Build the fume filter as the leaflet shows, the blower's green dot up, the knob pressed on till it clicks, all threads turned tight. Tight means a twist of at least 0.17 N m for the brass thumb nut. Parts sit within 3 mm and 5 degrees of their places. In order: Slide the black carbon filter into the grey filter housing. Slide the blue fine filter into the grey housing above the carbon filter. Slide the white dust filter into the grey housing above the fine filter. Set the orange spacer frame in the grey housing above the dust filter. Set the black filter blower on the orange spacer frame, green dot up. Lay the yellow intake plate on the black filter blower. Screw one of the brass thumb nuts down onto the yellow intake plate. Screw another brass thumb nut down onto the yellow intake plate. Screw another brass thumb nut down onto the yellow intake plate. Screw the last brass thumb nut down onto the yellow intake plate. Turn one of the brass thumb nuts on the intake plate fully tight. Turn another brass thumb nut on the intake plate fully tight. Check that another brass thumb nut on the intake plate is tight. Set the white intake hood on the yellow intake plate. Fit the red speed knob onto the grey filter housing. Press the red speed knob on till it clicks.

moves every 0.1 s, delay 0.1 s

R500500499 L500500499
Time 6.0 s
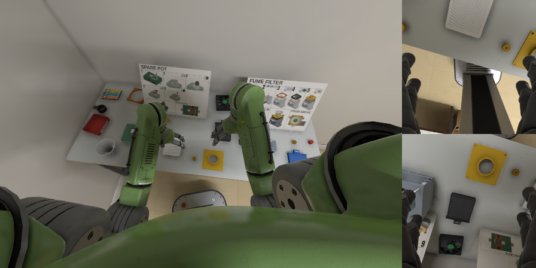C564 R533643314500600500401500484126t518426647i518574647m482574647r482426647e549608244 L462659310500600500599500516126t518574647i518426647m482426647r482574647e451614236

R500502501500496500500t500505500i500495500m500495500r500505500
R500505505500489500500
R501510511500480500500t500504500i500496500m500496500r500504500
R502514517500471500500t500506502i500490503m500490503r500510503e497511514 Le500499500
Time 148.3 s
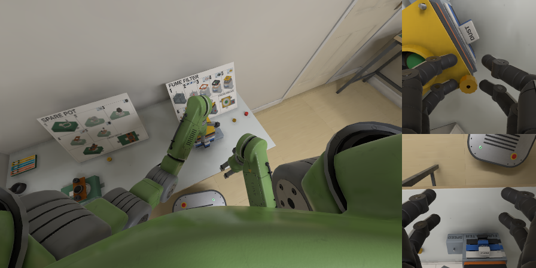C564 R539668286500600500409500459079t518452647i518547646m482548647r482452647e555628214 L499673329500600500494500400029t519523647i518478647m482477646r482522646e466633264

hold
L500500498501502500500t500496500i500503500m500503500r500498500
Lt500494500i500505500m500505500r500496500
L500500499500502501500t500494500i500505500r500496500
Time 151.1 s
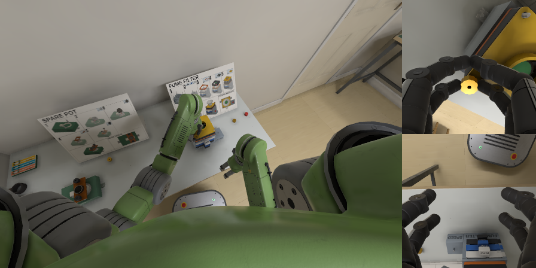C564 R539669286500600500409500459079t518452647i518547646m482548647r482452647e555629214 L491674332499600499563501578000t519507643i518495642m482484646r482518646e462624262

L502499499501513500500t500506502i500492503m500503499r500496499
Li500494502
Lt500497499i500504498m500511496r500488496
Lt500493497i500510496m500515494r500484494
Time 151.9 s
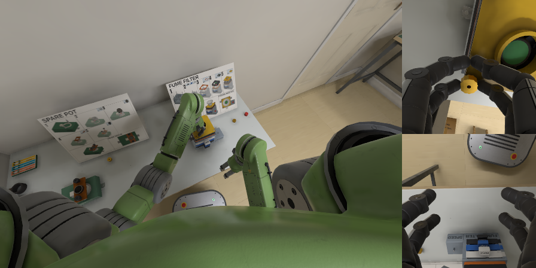C564 R539669286500600500409500459079t518452647i518547646m482548647r482452647e555629214 L492674333499600500581500558002t519510644i518492643m482482646r482519646e463623263

L506499490500463500500m500495501r500504501
L507500492500462500500m500497501
L509499495500462500500t500501500m500499500r500501500
L510500497500462500500
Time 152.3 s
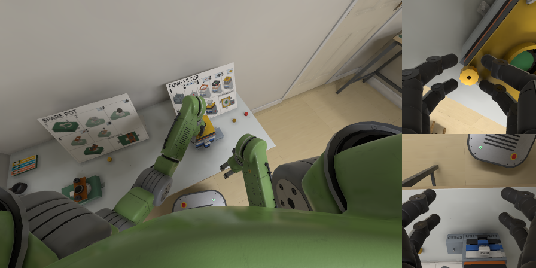C564 R539669287500600500409500459079t518452647i518547646m482548647r482452647e555629214 L494674330500600500546500589028t519522647i518478647m482477647r482523647e463625261

L510500500500462500500
L509499502500464500500
L506499502500476500500
L502499501500490500500
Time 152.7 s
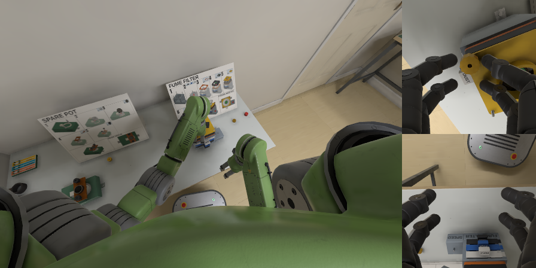C564 R539669286500600500409500459079t518452647i518547646m482548647r482452647e555629214 L499674330500600500493500600029t519522647i518478647m482477647r482523647e465627262

hold
hold
L500500499500501499500t500495500i500505500m500505500r500495500
L500500499500502499500
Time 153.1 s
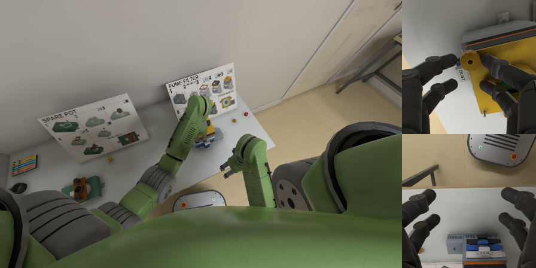C564 R539669287500600500409500459079t518452647i518547646m482548647r482452647e555629214 L499674330500600500484500599029t519522647i518478647m482477647r482523647e465627263

L500500499500502500500t500495500i500505500m500505500r500495500
L500500498500502500500t500501500i500505500m500505500r500495500
L500500498500503500500t500499500i500501500m500503500r500497500
L499500498500506500500t500493497i500508497m500507497r500493497
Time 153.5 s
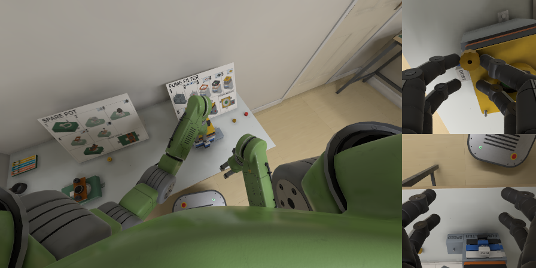C564 R539669286500600500409500459079t518452647i518547646m482548647r482452647e555629214 L500674330500600500487500599022t519520647i518482647m482483647r482517647e465627263

L499499495500524500500t500486495i500514494m500513494r500487494
L499499492500543500500t500484494i500520491m500517492r500483492
L497499491500553500500
L496499491500554500500t500485494
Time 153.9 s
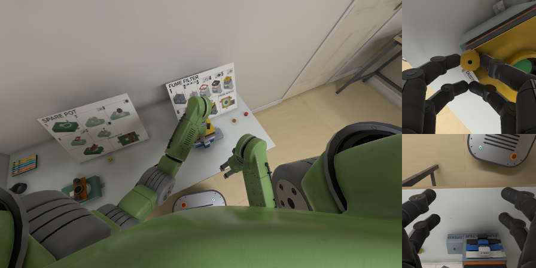C564 R539669286500600500409500459079t518452647i518547646m482548647r482452647e555629214 L499674328500600499520501598019t519518646i518483646m482494642r482506642e464626261

L494499492500555500500i500520492m500508497r500492497
L493499493500555499500
L492499494500555499500
L491499496500555500500
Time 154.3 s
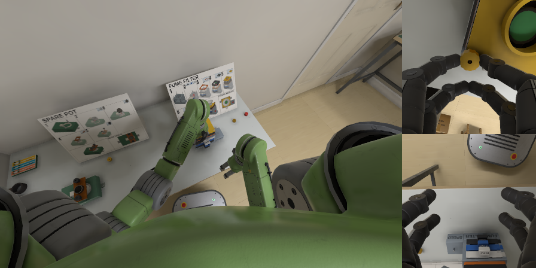C564 R539669287500600500409500459079t518452647i518547646m482548647r482452647e555629214 L497674326500600499584500554019t519518646i518483646m482494643r482506643e463624258

L491499497500555500500
L491499499501555500500
L492499501501555500500
L493499502500552500500
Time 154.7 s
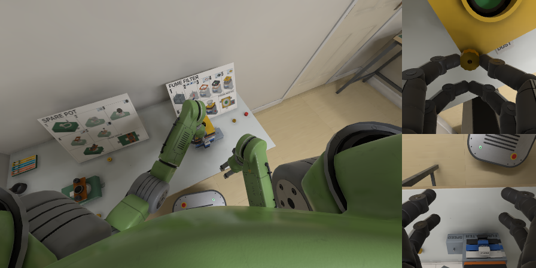C564 R539669286500600500409500459079t518452647i518547646m482548647r482452647e555629214 L494674325500600500598500478019t519518646i518483646m482494643r482506643e461622256

L495499501500533500500
L498499499500513500500
hold
L500499498
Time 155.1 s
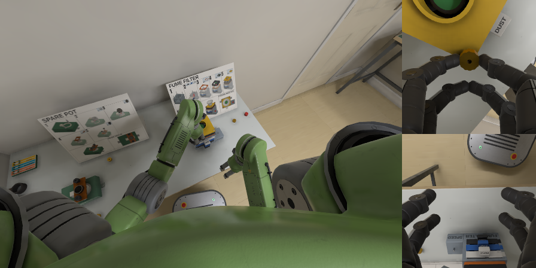C564 R539669286500600500409500459079t518452647i518547646m482548647r482452647e555629214 L492674326500600500575500434019t519517646i518483647m482494643r482506643e460620256

Lt499489496i500516494m500506497r500494497
L500499498500498500500t500496499i500506498m500502499r500498499
L501499498500493500500t500501500i500499500m500499500r500501500
L504499497500475500500t500501500i500499500m500499500r500501500
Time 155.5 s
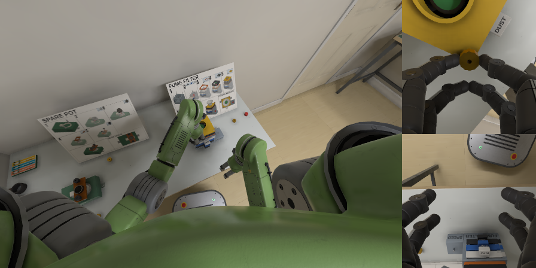C564 R539669286500600500409500459079t518452647i518547646m482548647r482452647e555629214 L492674326500600500576500435020t519518647i518482647m482493643r482506643e460620256

L506499496500457500500t500502500i500499500m500498500r500502500
L507500497500448500500t500502500i500498500m500498500r500502500
L508500498500446500500t500504500i500496500m500493501r500507501
L508499500501445500500i500497499m500490502r500511502
